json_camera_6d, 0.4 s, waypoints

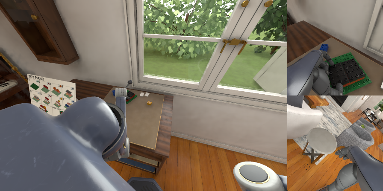R 527 378 116, 2 72 69, 2 69 -72, 96, tips 15 -12 123, 21 106 124, 4 106 125, -13 107 122, -28 104 102. L -152 7 843, 32 39 86, 76 43 -48, 35, tips 16 -12 112, 15 -81 113, 6 -45 63, -11 -43 57, -22 -42 52. Base. Head 48 43. Camera 1410, 0 -73 -68
{"right": {"position": [0.527, 0.378, 0.116], "rotation": [1.000, -0.030, -0.003, 0.018, 0.690, -0.724], "gripper": 0.096, "thumb": [0.015, -0.012, 0.123], "index": [0.021, 0.106, 0.124], "middle": [0.004, 0.106, 0.125], "ring": [-0.013, 0.107, 0.122], "little": [-0.028, 0.104, 0.102]}, "left": {"position": [-0.152, 0.007, 0.843], "rotation": [0.563, -0.811, 0.160, 0.762, 0.434, -0.481], "gripper": 0.035, "thumb": [0.016, -0.012, 0.112], "index": [0.015, -0.081, 0.113], "middle": [0.006, -0.045, 0.063], "ring": [-0.011, -0.043, 0.057], "little": [-0.022, -0.042, 0.052]}, "base": [0.000, 0.000, 0.000], "head": [0.842, 0.750]}

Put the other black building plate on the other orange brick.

{"right": {"position": [0.527, 0.378, 0.116], "rotation": [1.000, -0.029, -0.003, 0.018, 0.690, -0.724], "gripper": 0.096, "thumb": [0.015, -0.012, 0.123], "index": [0.021, 0.106, 0.124], "middle": [0.004, 0.106, 0.125], "ring": [-0.013, 0.107, 0.122], "little": [-0.028, 0.104, 0.102]}, "left": {"position": [-0.151, 0.007, 0.845], "rotation": [0.563, -0.810, 0.162, 0.762, 0.433, -0.482], "gripper": 0.020, "thumb": [0.017, -0.030, 0.108], "index": [0.018, -0.064, 0.108], "middle": [0.006, -0.045, 0.064], "ring": [-0.010, -0.043, 0.057], "little": [-0.022, -0.042, 0.052]}, "base": [0.000, 0.000, 0.000], "head": [0.840, 0.750]}
